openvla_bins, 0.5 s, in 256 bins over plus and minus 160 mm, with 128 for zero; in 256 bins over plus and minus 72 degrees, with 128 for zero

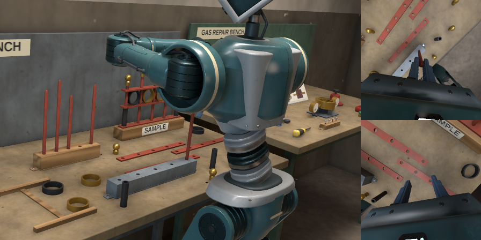R 75 -31 2028, -37 89 26, -4 -29 96, 52. L 48 -55 1725, -7 87 48, 97 18 -18, 11. Base. Camera 700, 12 -95 -29

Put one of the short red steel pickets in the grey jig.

128 128 128 128 128 128 120 125 150 135 128 128 128 0 128 128 128
